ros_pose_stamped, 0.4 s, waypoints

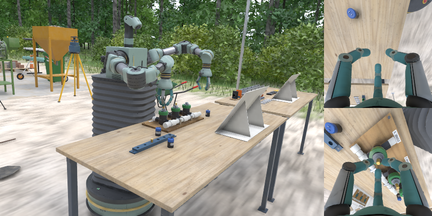R 378 -176 143, 0 0 -100, -19 98 0, 23, tips 0 -20 147, 17 10 147, -17 10 147. L 499 333 183, 0 0 -100, -96 -28 0, 42, tips 0 29 147, 25 -15 146, -25 -15 147. Base. Camera 922 -1572 484, -36 90 -24, 92 38 6
right_pose: {position: {x: 0.3778, y: -0.1759, z: 0.1431}, orientation: {x: -0.093, y: 0.996, z: -0.001, w: 0.002}}
right_gripper: {position: 0.0228}
right_thumb: {thumb_x: 0.0000, thumb_y: -0.0195, thumb_z: 0.1466}
right_index: {index_x: 0.0167, index_y: 0.0095, index_z: 0.1466}
right_middle: {middle_x: -0.0167, middle_y: 0.0100, middle_z: 0.1466}
left_pose: {position: {x: 0.4990, y: 0.3327, z: 0.1832}, orientation: {x: 0.801, y: -0.599, z: -0.001, w: 0.002}}
left_gripper: {position: 0.0422}
left_thumb: {thumb_x: 0.0000, thumb_y: 0.0291, thumb_z: 0.1467}
left_index: {index_x: 0.0248, index_y: -0.0146, index_z: 0.1464}
left_middle: {middle_x: -0.0255, middle_y: -0.0145, middle_z: 0.1466}
base: {forward: 0.0000, left: 0.0000, turn_left: 0.000}

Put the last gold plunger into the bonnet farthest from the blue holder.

right_pose: {position: {x: 0.4088, y: -0.3146, z: 0.1404}, orientation: {x: -0.093, y: 0.996, z: -0.002, w: 0.002}}
right_gripper: {position: 0.0225}
right_thumb: {thumb_x: 0.0000, thumb_y: -0.0188, thumb_z: 0.1469}
right_index: {index_x: 0.0166, index_y: 0.0094, index_z: 0.1467}
right_middle: {middle_x: -0.0166, middle_y: 0.0097, middle_z: 0.1470}
left_pose: {position: {x: 0.4989, y: 0.3325, z: 0.1833}, orientation: {x: 0.801, y: -0.599, z: -0.001, w: 0.001}}
left_gripper: {position: 0.0424}
left_index: {index_x: 0.0251, index_y: -0.0147, index_z: 0.1465}
left_middle: {middle_x: -0.0256, middle_y: -0.0145, middle_z: 0.1466}
base: {forward: -0.0001, left: 0.0000, turn_left: 0.000}
